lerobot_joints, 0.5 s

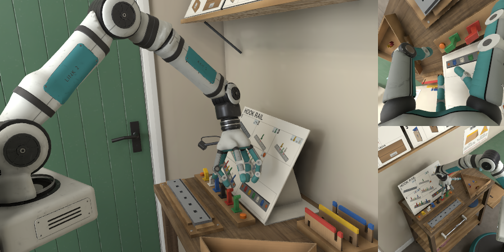R joints 12 40 91 -21 57 31, 595 -185 127, -16 -27 -95, 86 -50 -1, 65, tips 0 -41 146, 112 -36 130, 24 33 147, -24 33 147, -112 -36 130. Torso joints 790. Base. Camera -217 -756 548, 71 66 -24, 67 -74 -7
{"j1.pos": 11.7, "j2.pos": 39.7, "j3.pos": 91.5, "j4.pos": -20.6, "j5.pos": 56.8, "j6.pos": 31.0, "grip.pos": 41, "thumb_x.pos": 0.0, "thumb_y.pos": -40.7, "thumb_z.pos": 146.3, "index_x.pos": 111.7, "index_y.pos": -36.3, "index_z.pos": 130.3, "middle_x.pos": 24.0, "middle_y.pos": 32.6, "middle_z.pos": 146.8, "ring_x.pos": -24.1, "ring_y.pos": 32.9, "ring_z.pos": 146.9, "little_x.pos": -111.7, "little_y.pos": -36.3, "little_z.pos": 130.3, "t1.pos": 789.9, "forward.pos": 0.0, "left.pos": 0.0, "turn_left.pos": 0.0}

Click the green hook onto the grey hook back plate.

{"j1.pos": 11.7, "j2.pos": 39.0, "j3.pos": 91.5, "j4.pos": -20.4, "j5.pos": 57.4, "j6.pos": 30.8, "grip.pos": 41, "thumb_x.pos": 0.0, "thumb_y.pos": -40.9, "thumb_z.pos": 146.4, "index_x.pos": 113.6, "index_y.pos": -37.0, "index_z.pos": 128.3, "middle_x.pos": 24.3, "middle_y.pos": 32.8, "middle_z.pos": 146.7, "ring_x.pos": -24.3, "ring_y.pos": 33.3, "ring_z.pos": 146.7, "little_x.pos": -113.6, "little_y.pos": -37.0, "little_z.pos": 128.3, "t1.pos": 773.7, "forward.pos": 0.0, "left.pos": 0.0, "turn_left.pos": 0.0}
